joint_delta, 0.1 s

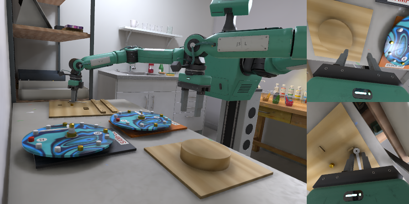R joints 89 48 -104 58 -85 74 -142, 728 -497 21, 6 -2 -100, -47 -88 -1, 25. L joints 103 59 -102 120 96 -86 60, 496 272 136, 0 0 -100, 0 -100 0, 60. Torso joints 562. Base. Camera 962 800 292, -51 -84 -19, -86 50 8

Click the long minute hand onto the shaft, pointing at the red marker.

R499499500498501501499475 B500500500
